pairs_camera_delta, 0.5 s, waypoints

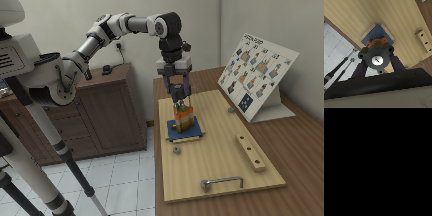R 58 -62 667, 18 83 52, 88 10 -47, 59. Base. Camera 504, -17 -84 -52

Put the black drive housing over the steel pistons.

position x=+1 y=+5 z=+3 rotation rx=+0.0 ry=+0.1 rz=-0.1 grip=-11 | base forward=+0 left=+0 turn_left=+0.0
